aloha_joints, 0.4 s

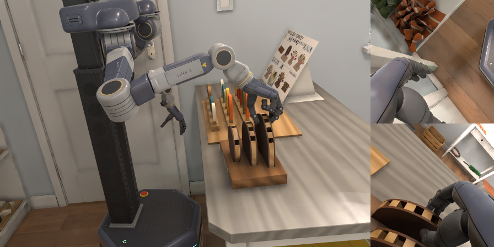R joints 72 72 -77 92 68 -65 3, 542 -357 913, 4 -3 -100, 98 22 3, 26, tips 15 24 125, 24 66 125, 6 65 125, -10 43 56, -22 42 51. L joints -5 -44 36 94 38 -50 -44, 92 359 562, -42 0 -91, -91 0 42, 96, tips 15 12 123, 21 -106 124, 4 -106 125, -13 -107 122, -28 -104 102. Torso joints 520. Base. Camera 469 -1275 1310, -17 90 -40, 99 13 -11
[-0.088, -0.771, 0.629, 1.643, 0.666, -0.874, -0.761, 1.00, 0.015, 0.012, 0.123, 0.021, -0.106, 0.124, 0.004, -0.106, 0.125, -0.013, -0.107, 0.122, -0.028, -0.104, 0.102, 1.251, 1.258, -1.336, 1.597, 1.185, -1.127, 0.045, 0.27, 0.015, 0.024, 0.125, 0.024, 0.066, 0.125, 0.006, 0.065, 0.125, -0.010, 0.043, 0.056, -0.022, 0.042, 0.051, 0.520, 0.000, 0.000, 0.000]

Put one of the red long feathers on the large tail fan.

[-0.087, -0.772, 0.629, 1.645, 0.666, -0.875, -0.760, 1.00, 0.015, 0.012, 0.123, 0.021, -0.106, 0.124, 0.004, -0.106, 0.125, -0.013, -0.107, 0.122, -0.028, -0.104, 0.102, 1.239, 1.333, -1.293, 1.606, 1.246, -1.175, 0.071, 0.34, 0.015, 0.023, 0.125, 0.024, 0.070, 0.125, 0.006, 0.070, 0.125, -0.010, 0.041, 0.062, -0.021, 0.039, 0.058, 0.519, 0.000, 0.000, 0.000]
